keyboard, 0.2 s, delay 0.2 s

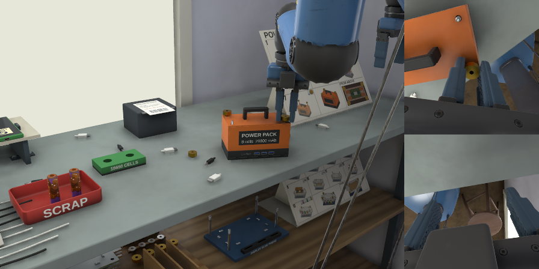R 541 228 1189, 0 100 0, 80 0 60, 94. L 200 312 943, 0 100 -1, 96 0 -28, 20. Base. Camera 417, 0 36 93, 100 0 0

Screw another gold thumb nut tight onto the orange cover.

L> e22 x9
